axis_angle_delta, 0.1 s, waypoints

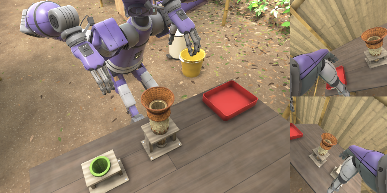R 350 -370 1111, 0 0 -100, 100 0 0, 96, tips 15 -12 123, 21 106 124, 4 106 125, -13 107 122. L 417 -44 1115, 0 0 -100, -100 0 0, 96, tips 15 12 123, 21 -106 124, 4 -106 125, -13 -107 122. Base. Camera 876 -557 1537, -59 40 -71, 64 76 -10

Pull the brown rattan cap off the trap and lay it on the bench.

right position: 0.0 -0.3 -0.1; rotation: 1.00 0.09 0.02 0.2
left position: 0.0 -0.3 0.0; rotation: 1.00 0.07 -0.02 0.2
base: 0.1 -5.3 -4.5
